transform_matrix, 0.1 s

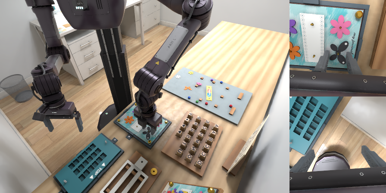R 520 -104 110, 17 -6 -98, -1 -100 6, 110. L 489 228 36, 0 0 -100, 64 77 0, 38. Base. Camera 876 243 646, -69 -4 -72, 0 100 -5
right matrix: 0.985 -0.008 0.171 0.520 0.002 -0.998 -0.057 -0.104 0.171 0.056 -0.984 0.110; gripper: 0.110
left matrix: -0.772 0.636 0.000 0.489 0.636 0.772 -0.002 0.228 -0.001 -0.002 -1.000 0.036; gripper: 0.038
base: 0.000 0.000 0.000

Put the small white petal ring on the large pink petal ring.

right matrix: 0.985 -0.008 0.171 0.519 0.002 -0.998 -0.057 -0.104 0.172 0.057 -0.984 0.110
left matrix: -0.760 0.649 -0.002 0.469 0.649 0.760 -0.003 0.239 -0.001 -0.003 -1.000 0.064
